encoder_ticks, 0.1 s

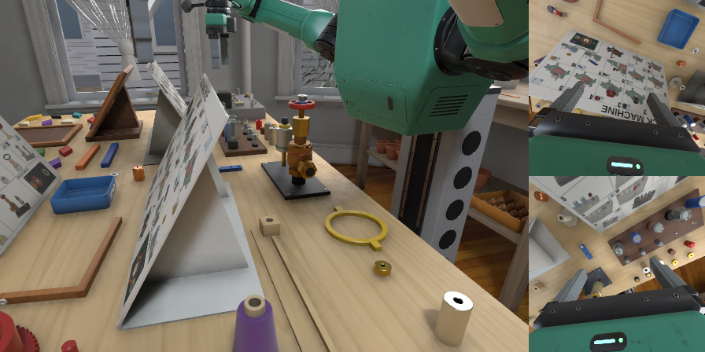R joints 129 66 -109 126 -68 95 -95, 412 -317 269, 0 0 -100, -45 -90 0, 110. L joints 111 24 -94 79 109 -98 56, 634 90 320, 0 0 -100, 0 -100 0, 110. Torso joints 531. Base. Camera 658 643 344, -34 -86 -40, -93 37 0
3516,2795,807,3487,1278,3135,972,110,3311,2322,976,2945,3283,936,2680,110,531,0,0,2048

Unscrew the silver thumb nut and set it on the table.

3540,2762,784,3497,1296,3105,1298,70,3311,2322,976,2946,3282,936,2681,110,532,0,0,2048
